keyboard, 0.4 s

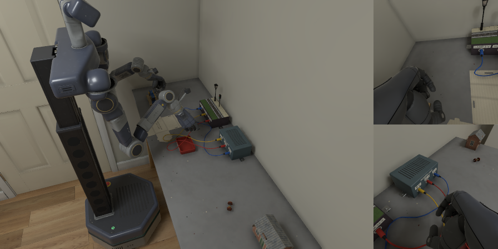R 33 920 1066, 33 85 40, 55 17 -82, 10, tips 18 29 107, 17 65 108, 7 43 74, -10 40 66, -21 39 60. L -172 881 1340, 15 96 -22, -59 -9 -80, 10, tips 18 -29 106, 18 -65 107, 7 -43 75, -10 -40 66, -21 -39 60. Base. Camera 1020, -1 65 76, 100 1 0

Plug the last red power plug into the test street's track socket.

R> a12 r5 s12 l2
